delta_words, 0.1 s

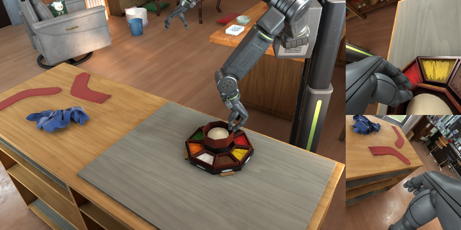R -27 546 1455, 0 100 0, -99 0 14, 81, tips 13 -10 103, 18 89 104, 3 90 105, -11 90 102, -24 88 86. L 157 718 868, -36 93 -4, -92 -36 -12, 0, tips 13 -32 105, 20 -45 105, 5 -46 105, -9 -35 47, -18 -34 43. Base. Camera 1681, -5 59 80, 100 9 0

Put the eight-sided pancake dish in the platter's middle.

R right 0 L right 1 down 3 near 1 ccw 1 tipleft 1 close 1t501485494i498506498m500505497r500500500l500500500
